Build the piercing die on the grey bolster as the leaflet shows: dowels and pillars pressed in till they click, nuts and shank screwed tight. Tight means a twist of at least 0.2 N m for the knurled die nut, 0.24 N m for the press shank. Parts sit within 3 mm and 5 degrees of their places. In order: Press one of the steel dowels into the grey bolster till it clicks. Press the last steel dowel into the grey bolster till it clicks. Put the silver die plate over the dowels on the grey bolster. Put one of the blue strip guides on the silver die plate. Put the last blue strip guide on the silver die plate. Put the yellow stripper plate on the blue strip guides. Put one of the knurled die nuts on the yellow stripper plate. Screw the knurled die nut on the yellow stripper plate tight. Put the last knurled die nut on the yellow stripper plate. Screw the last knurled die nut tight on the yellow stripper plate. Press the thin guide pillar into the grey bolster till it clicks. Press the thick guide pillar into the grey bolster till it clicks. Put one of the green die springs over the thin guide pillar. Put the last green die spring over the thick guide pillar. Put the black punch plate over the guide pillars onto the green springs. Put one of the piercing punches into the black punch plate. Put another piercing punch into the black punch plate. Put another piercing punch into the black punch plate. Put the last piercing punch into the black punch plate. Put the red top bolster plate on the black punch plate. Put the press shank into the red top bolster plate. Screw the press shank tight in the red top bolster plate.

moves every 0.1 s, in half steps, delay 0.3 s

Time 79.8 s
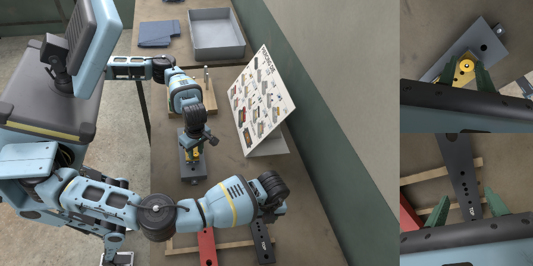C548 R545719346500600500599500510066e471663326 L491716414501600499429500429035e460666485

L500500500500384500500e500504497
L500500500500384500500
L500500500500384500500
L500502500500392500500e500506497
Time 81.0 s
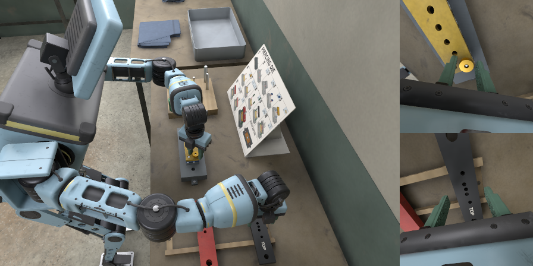C548 R545719346500600500599500510066e471663326 L491716414501600499586499449035e460668485

L498500501500616500500
L498500501501618502500e500490500
L500500500501618502490
L500500500500616500500
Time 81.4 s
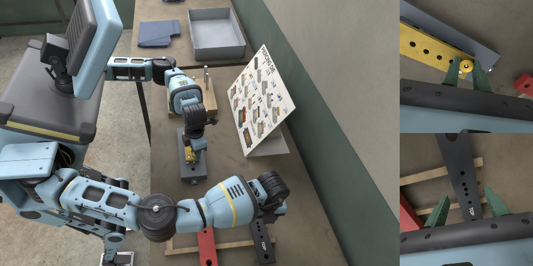C548 R545719346500600500599500510066e471663326 L491716414501600499526499404024e460667485

L498500501500616500500
L498500501500618500500e501490502
L498500501500616500500
L500500500500616500500
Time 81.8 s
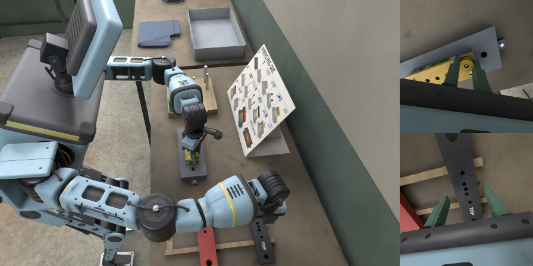C548 R545719346500600500599500510066e471663326 L491716413500600499444499417023e460666485

L500500500500616500500e500494500
L500500500500616500500
L500500500500618500500
L498500501500618500500e500494503
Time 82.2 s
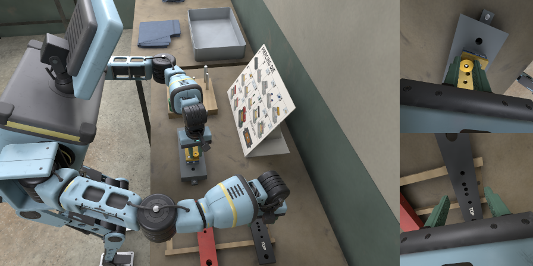C548 R545719346500600500599500510066e471663326 L491716414500600499401500489023e460665485

L498498501500616500500
L500498500500612500500
L500498500500586500500
L500500500500460500500e500498500
